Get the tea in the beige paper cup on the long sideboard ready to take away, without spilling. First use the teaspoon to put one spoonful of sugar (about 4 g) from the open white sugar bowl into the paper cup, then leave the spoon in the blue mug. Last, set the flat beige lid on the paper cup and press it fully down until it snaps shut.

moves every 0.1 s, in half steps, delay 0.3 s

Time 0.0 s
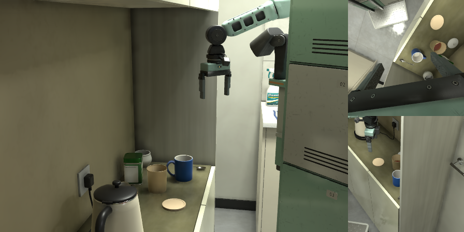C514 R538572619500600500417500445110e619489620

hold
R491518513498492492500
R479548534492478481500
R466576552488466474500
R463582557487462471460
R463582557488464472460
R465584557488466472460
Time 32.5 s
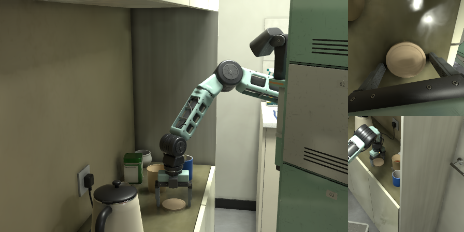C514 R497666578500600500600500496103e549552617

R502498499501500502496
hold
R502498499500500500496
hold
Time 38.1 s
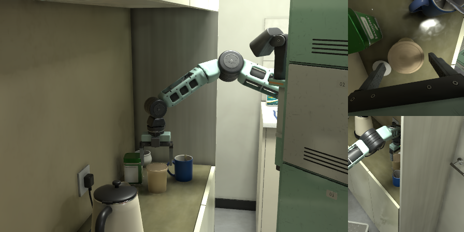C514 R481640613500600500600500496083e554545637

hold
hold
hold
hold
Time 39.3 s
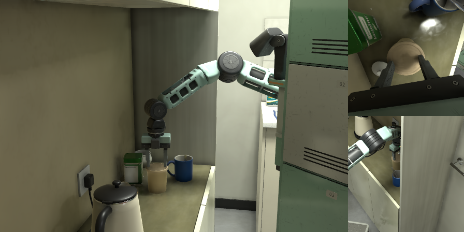C514 R481642613500600500600500496055e554546637

R502506499
R502510499
R502516499
R502520499
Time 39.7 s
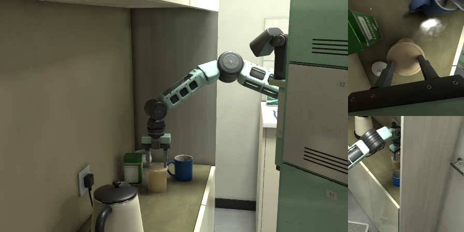C514 R481642613500600500600500496055e554546637

R502524499
R502528499
hold
hold
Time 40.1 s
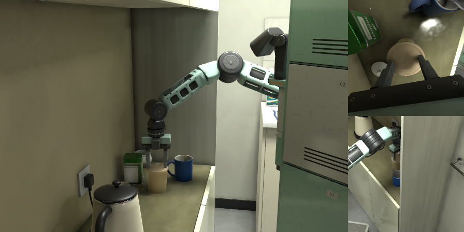C514 R481642613500600500600500496055e553546637

R502504499
R504476499500500500540
R516442497500500500540e520460511
R530412495501500502540e533436513
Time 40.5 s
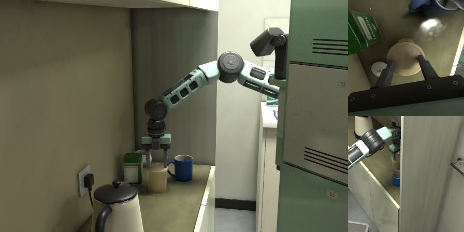C514 R481642613500600500600500496056e554546637

R543400496500500500540
R546404494500500500540
R532434497500500500525
hold
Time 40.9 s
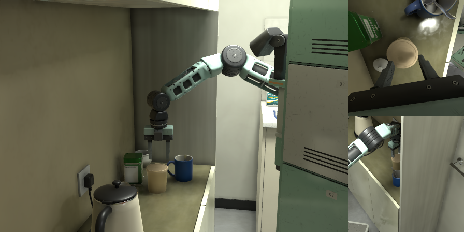C514 R485629612500600500600500496085e559536639

R504496499
hold
hold
hold
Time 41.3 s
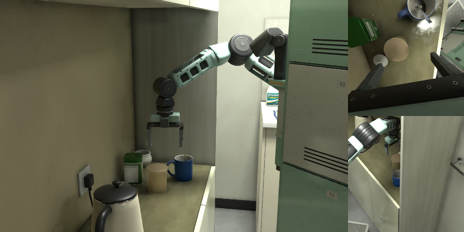C514 R489620612500600500600500496110e564529639

hold
hold
hold
hold
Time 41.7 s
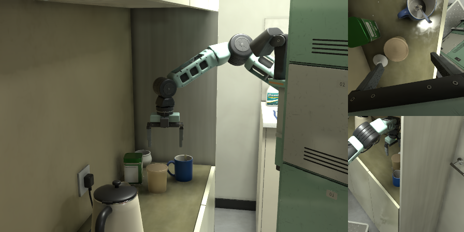C514 R489620612500600500600500496110e564529639

hold
hold
hold
hold
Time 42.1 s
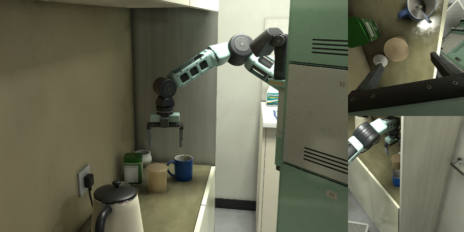C514 R489620612500600500600500496110e564529639

hold
hold
hold
hold
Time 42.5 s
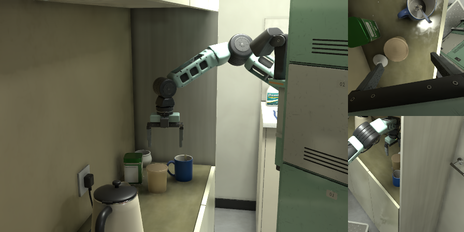C514 R489620612500600500600500496110e564529639

hold
hold
hold
hold
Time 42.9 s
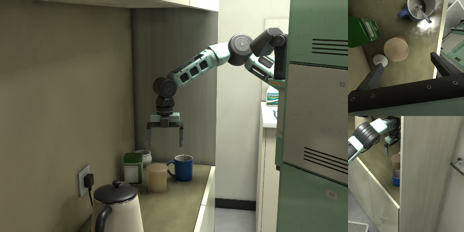C514 R489620612500600500600500496110e564529639

done
